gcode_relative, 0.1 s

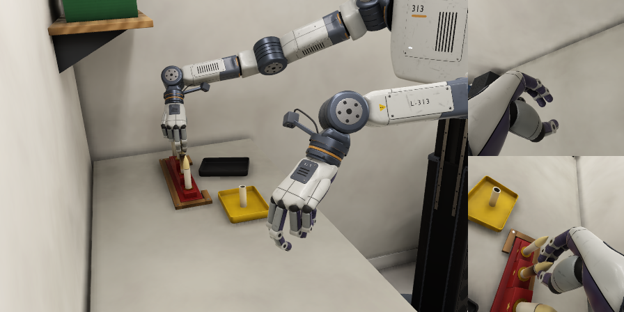R 587 -538 146, 1 0 -100, 54 84 0, 10, tips 13 35 124, 23 59 124, 6 60 124, -10 43 56, -22 42 51. L 772 158 228, 0 0 -100, -100 -5 0, 30, tips 15 -24 125, 24 -69 125, 6 -69 125, -10 -40 66, -22 -39 59. Base. Camera 1229 636 648, -54 -75 -38, -80 60 -5

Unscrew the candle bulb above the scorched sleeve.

T1 G91 G1 X0.0 Y0.0 Z0.0 A0.0 B0.0 C0.0 S0.0
T1 M100 (thumb) -0.9 -7.1 2.0
T1 M100 (index) 0.1 3.1 1.0
T1 M100 (middle) 0.0 4.0 1.0
T2 G91 G1 X0.0 Y0.0 Z0.0 A0.0 B0.0 C0.0 S29.7
